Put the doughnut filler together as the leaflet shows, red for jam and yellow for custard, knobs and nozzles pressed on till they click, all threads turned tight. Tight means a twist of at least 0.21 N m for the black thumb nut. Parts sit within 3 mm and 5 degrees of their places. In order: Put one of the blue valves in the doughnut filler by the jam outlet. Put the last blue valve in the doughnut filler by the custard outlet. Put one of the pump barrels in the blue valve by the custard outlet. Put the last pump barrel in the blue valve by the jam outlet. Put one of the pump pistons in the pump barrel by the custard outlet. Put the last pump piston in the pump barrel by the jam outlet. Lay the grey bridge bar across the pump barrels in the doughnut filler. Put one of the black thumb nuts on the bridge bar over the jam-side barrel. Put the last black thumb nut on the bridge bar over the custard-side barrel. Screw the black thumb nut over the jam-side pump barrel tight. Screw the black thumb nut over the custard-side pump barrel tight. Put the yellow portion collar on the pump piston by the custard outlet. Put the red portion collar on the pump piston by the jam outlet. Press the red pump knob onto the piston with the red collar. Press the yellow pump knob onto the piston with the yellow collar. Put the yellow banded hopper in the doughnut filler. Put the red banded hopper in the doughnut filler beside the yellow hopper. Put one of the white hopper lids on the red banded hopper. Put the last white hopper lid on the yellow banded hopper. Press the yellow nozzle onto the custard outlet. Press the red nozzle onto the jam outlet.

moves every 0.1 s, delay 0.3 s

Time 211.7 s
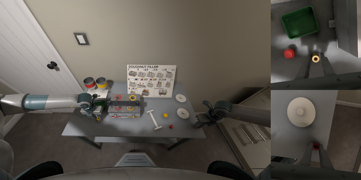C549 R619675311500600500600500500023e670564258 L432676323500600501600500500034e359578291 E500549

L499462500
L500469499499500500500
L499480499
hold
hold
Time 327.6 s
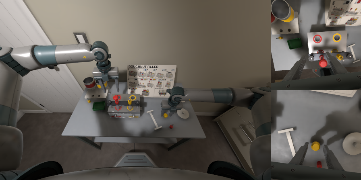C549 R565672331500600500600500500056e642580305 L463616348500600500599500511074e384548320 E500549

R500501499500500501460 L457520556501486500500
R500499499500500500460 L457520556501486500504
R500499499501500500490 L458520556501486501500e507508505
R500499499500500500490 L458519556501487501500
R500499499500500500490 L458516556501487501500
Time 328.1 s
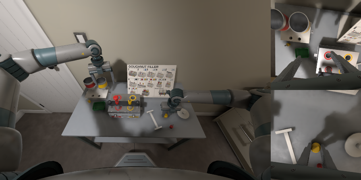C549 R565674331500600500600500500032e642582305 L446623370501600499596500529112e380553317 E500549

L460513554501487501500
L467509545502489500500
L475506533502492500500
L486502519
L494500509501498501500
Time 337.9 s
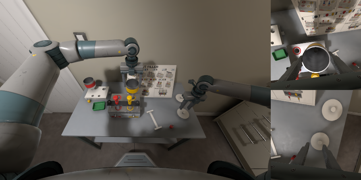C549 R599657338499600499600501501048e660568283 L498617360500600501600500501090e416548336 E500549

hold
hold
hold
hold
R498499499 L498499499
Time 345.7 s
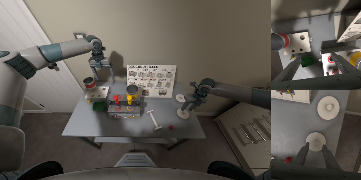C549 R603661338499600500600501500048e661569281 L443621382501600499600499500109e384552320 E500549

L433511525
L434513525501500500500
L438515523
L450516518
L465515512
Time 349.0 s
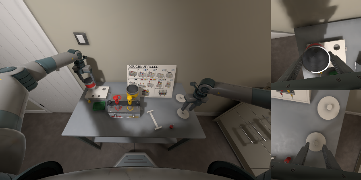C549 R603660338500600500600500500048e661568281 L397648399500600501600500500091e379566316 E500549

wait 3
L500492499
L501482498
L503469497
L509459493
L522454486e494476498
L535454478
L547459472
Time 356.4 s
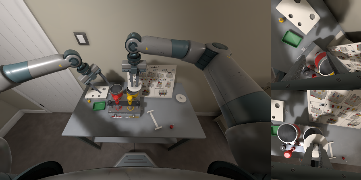C549 R499610355501600499600499500020e582551341 L446624361532594515555469577077e360561296 E500549

R450519508 L480506502499476491500
R465518506 L480506502499476491495
R482512503 L480507502500477491500
R493506501 L480506501500477490495
L479506501500477490500
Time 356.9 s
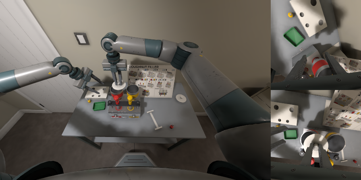C549 R473613359501600499600499500020e556551342 L438627362538589526523464590068e353563284 E500549

L479506501500477490496
L479507502500477490500
L479508502500477491495
L479508502500477491500
L479508501500477491497
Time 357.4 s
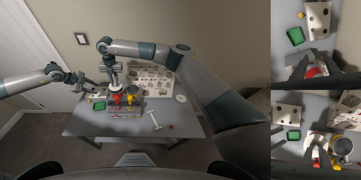C549 R468616360500600500600500500020e552553341 L429630363539584538489463592054e348564273 E500549

L479509501500476490500
L479509501500476490500
L479510501500476490500
L479510502500477490500
L479510502500477490500
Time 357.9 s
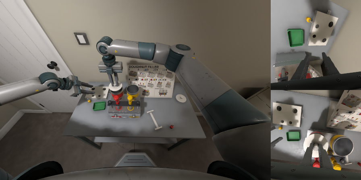C549 R468616360500600500600500500020e552553341 L421633364536579550456467584046e345565264 E500549

L479510501499477491500
R501499499 L480511501499476491500
L480512501500476491500
L481513501500476490500e499503496
L481514500500477490500e500505497
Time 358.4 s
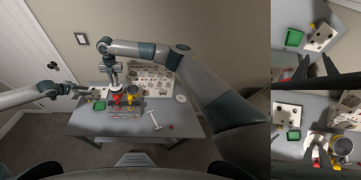C549 R469616360500600500600500500020e552553341 L412638365529575560428476565046e343567258 E500549

L482514500500477490500
L483516500500477491500
L485517500500476491500
L488517500500477491500
L491515500500481492500
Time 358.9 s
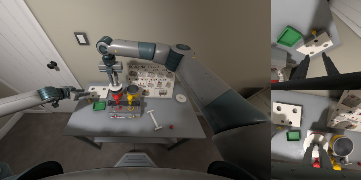C549 R468616360500600500600500500020e552553341 L404643365518572567409487538046e343568256 E500549

L495511500500486494500
L498507499
hold
hold
L501499499500499500500
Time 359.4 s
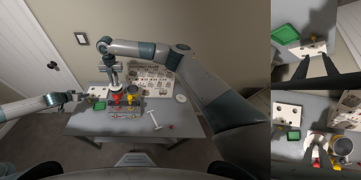C549 R468616360500600500600500500020e552553341 L399650366507571570401499511046e344573256 E500549

hold
L501498499
hold
hold
hold
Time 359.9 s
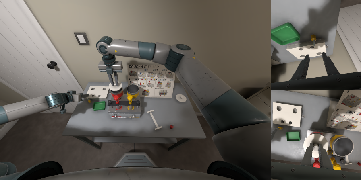C549 R468616360500600500600500500020e552553341 L399651365505571570400500507046e344574257 E500549

R503499499
L502498499
hold
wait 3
R501503498
R502508498
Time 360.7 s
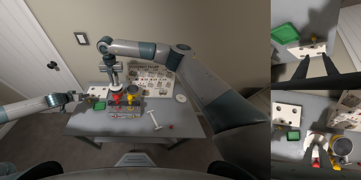C549 R469616360500600500600500500020e552553341 L399651365505571570400500507046e344574257 E500549

R502512498
R502512499
R501510499
R501509499
R501508498
R501507498
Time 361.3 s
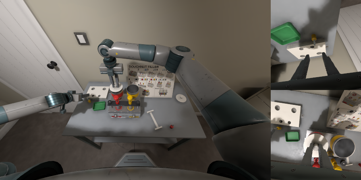C549 R469619360500600500600500500020e552555341 L399651365505571570400500507046e344574257 E500549

hold
R501501499
hold
hold
R501499499500500500515
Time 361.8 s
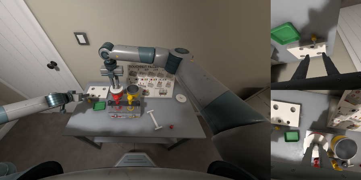C549 R469622360500600500600500500020e552557341 L399651365505571570400500507046e344574257 E500549

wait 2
R501499499
R501494499
R501486499
R510477500
R526472501
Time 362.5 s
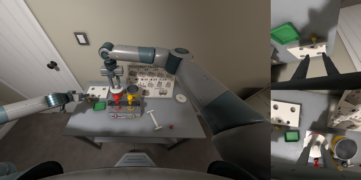C549 R469623360500600500600500500035e552557341 L399651365505571570400500507046e344574257 E500549

R545475503
R561484505
R570495506
R574504507
R574509506500500500503
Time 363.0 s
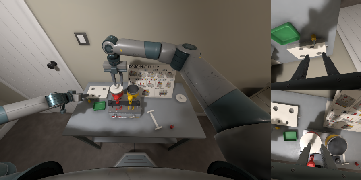C549 R477614361500600500600500500035e559553342 L399651365505571570400500507046e344574257 E500549

R574512506
R573514506500500500504 L500499499
R574515506
R574516506
R574518506
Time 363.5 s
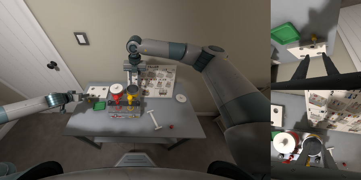C549 R505617364500600501600500500041e585554341 L399651365505571570400500507046e344574257 E500549

R573519507500500499503
R572520507e552508474
R572520506e549506473
R572521506
R572522506500500500504
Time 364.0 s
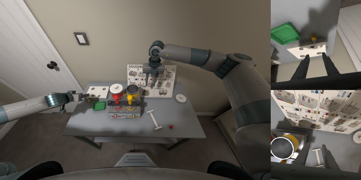C549 R533624368500600501600500500044e609558333 L398651366505571570400500507046e343574257 E500549

R572523507
R572524507
R571525506
R571526506
R570528506
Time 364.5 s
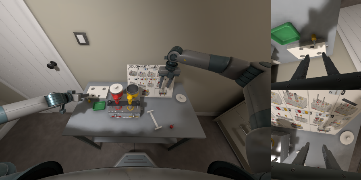C549 R561632372500600500600500500048e629561322 L398650366505571570400500507046e343573256 E500549

R569529506
R568531506
R566534506
R563537506e512510484
R553537504
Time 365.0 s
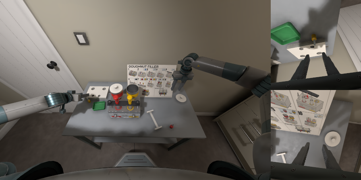C549 R589643375499600500600501500048e642565310 L398650366505571570400500507046e343573257 E500549

R538532503
R522524501
hold
hold
hold
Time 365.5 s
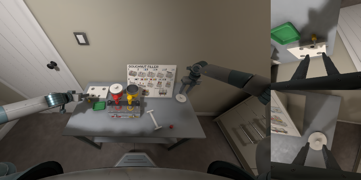C549 R609657378499600500600501500048e647570303 L398650366505571570400500507046e343574257 E500549

hold
hold
hold
R500499500
R499499500
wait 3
R500508499
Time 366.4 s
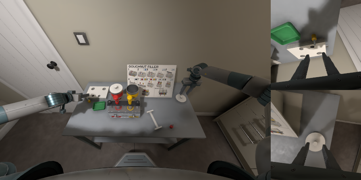C549 R611660378500600500600500500048e647571303 L398651366505571570400500507046e343574257 E500549

R499517498
R499529497
R499535497
R499531498
R499522498
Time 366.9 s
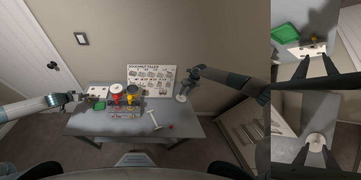C549 R611663378500600500600500500048e647572303 L398651366505571570400500507046e343574257 E500549

R500512499500500500500
hold
hold
hold
R500499499500500500460
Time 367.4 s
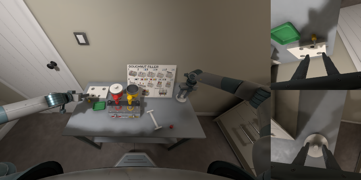C549 R611673377500600500600500500048e645577304 L398651366505571570400500507046e343574257 E500549

R500499499500500500460
R500499499500500500473
hold
hold
hold
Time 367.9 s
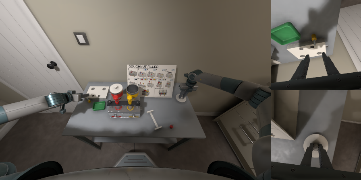C549 R611673377500600500600500500020e644577304 L398651366505571570400500507046e343574257 E500549

R499491499
R495481498
R484467497
R470458495
R457452494
R449452492
R444454491
R442456491
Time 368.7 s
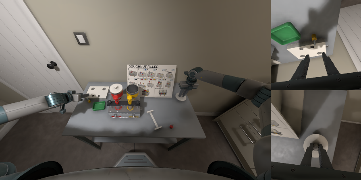C549 R606666377500600500600500500020e645574304 L398650366505571570400500507046e343574257 E500549

R440459490e480485524
R439460490e477484526
R438462490
R437463490
R437464490
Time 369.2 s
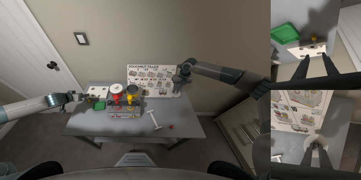C549 R585648374500600500600500500020e641568310 L398651366505571570400500507046e343574257 E500549

R436465490
R436465490
R435467490
R435468489
R434469489
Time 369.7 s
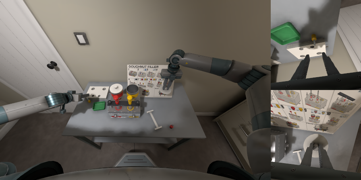C549 R560634370500600500600500500020e630563321 L398651366505571570400500507046e343574257 E500549

R434470489
R433471490e446483526
R433474489
R432477489
R432483489
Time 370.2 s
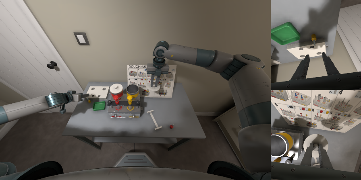C549 R534621366500600500600500500020e612558332 L398651366505571570400500507046e343574257 E500549

R435489490
R449498492
R466506494
R483508496
hold
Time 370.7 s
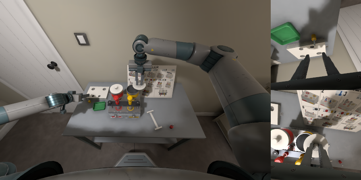C549 R508614361500600500600500500020e590553340 L398652365505571570400500507046e344574257 E500549

hold
R500500499
hold
hold
R501504499 L500505499
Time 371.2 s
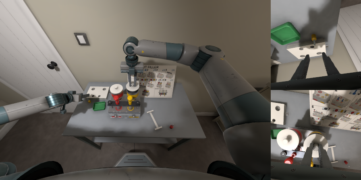C549 R499616360500600500600500500020e582554341 L399652365505571570400500507046e344574257 E500549

R502509498 L500513499
R502512498 L501524499
R501512498 L500534498
R501511499 L500538498
R501510499 L500540498
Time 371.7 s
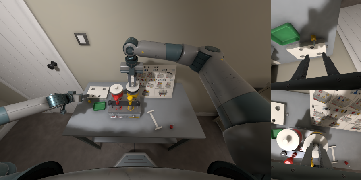C549 R499617360500600500600500500020e582555341 L398653366505571570400500507046e344575257 E500549

R501508499 L501537499500501500500e508532499
R501506499 L501533499e509537494
R501504499 L501524499e508534491
L500515498e507524493
L500507498
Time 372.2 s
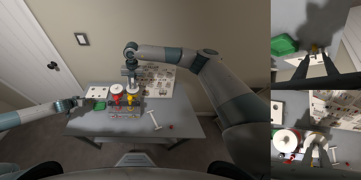C549 R499622360500600500600500500020e582558341 L398667365505571570400500508046e346583258 E500549

hold
hold
hold
L501499500
L501499500500500501460
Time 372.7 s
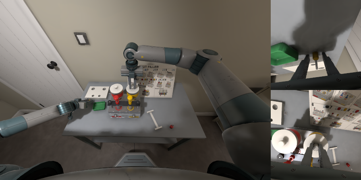C549 R499623360500600500600500500020e582558341 L398674365506571570400500508046e348591255 E500549

L501499500500500501460
L501499499500500500460
L501499499500500500479
hold
hold
hold
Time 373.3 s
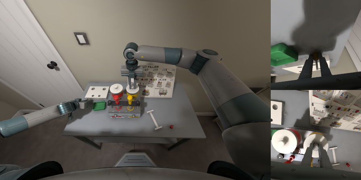C549 R499623360500600500600500500020e582558341 L398674366506571570400500508021e349591255 E500549

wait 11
R501500499500500500515 L501494497499500501500
L500487493497502502500
L500478484492505505500
L500472473487508508500
L504471463484511511500
R502497498 L510472457484514512500
R501491499 L518478455484516512500
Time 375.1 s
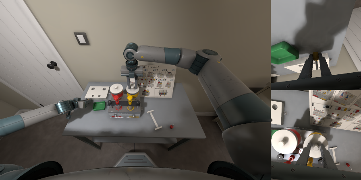C549 R499623360500600500600500500035e582558341 L398670363505574567401497511021e348588255 E500549

R503484498 L525484456485518512500
R511475491497500500500 L531490459486519512500
R523472483493500500500 L535495462488520512500
R537480473488500500500 L538499465490521511500
R548494465486500500503 L540502468491521511500
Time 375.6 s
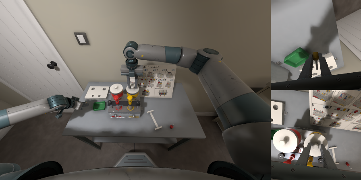C549 R499620360500600500600500500035e582557341 L403661347504587549406486531021e344578255 E500549

R555508461484500500500 L540504472492522510500
R556516459484500500504e550517484 L540505475494522510500e515519528
R556521460484500500500 L539506477495523509500
R555523460484500500500 L538507479496523509500
R554525460484500500500 L538506480497524509500
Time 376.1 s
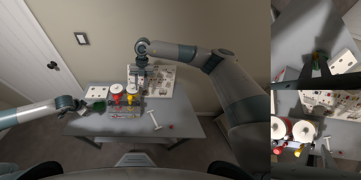C549 R514616349500599484600500500041e594556339 L418662335502593536422479559021e347583262 E500549

R554526460484500500504 L538507481498524508500
R554528460484500500500 L537506483499524508500
R554529461484500500500 L536506484499524508500
R553529462484499500500 L535505486500524508500
R552530463484499500500 L534505487501524508500
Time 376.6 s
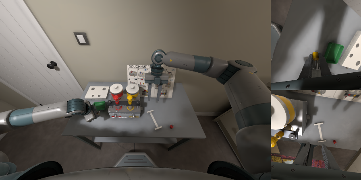C549 R536626334500593464600500500045e614564330 L433665327502595531447475581021e354590273 E500549

R551531463484500500500e533519470 L533505487501524508500e525516526
R550532464484500500500e530518470 L533505488502524508500e525515526
R548533465484500500500e526518472 L532504489503524508500e526515525
R544534468485500500500e521519475 L531504490503523508500e527515525
R535530474488500500500 L530504490504523508500e528515524
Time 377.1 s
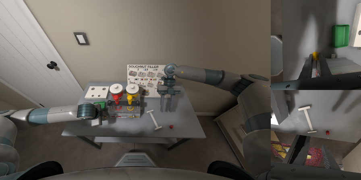C549 R556638320500583444600500500045e630574319 L446667322501595531480470593021e362598282 E500549

R524523482491500500500 L530504490504523509500
R513514489 L529503491505523509500
L529502492505523509500
L528502493505523509500
L528502493505523510500
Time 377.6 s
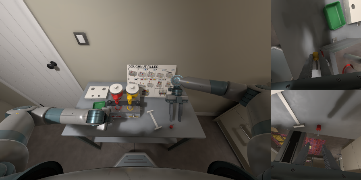C549 R571650310500572430600500500045e638580309 L458669319500594535514465593021e372604292 E500549

L527501494506523510500
L527501494506522510500
L526500495506522510500
L526500495506522511500e539498528
L526499496507522511500e544489534
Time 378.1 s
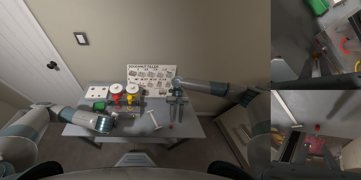C549 R572651309500571430600500500045e639581308 L470670317500591541547463581021e385609302 E500549

L525498496507521512500e549482539
L525497496508521512500e553479539
L524497497508520513500e556477538
L523496498508520513500e559475535
L523496499508520513500e561473532
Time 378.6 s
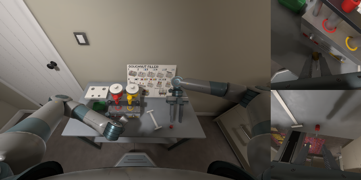C549 R572651309500571430600500500045e639581308 L480670315500587550573466559021e401608313 E500549

L523495499508520514500e564472529
L522495499508519514500e563476522
L522494500509518515500e564476519
L521494500509518515500e566474515
L521493500509518515500e569470513
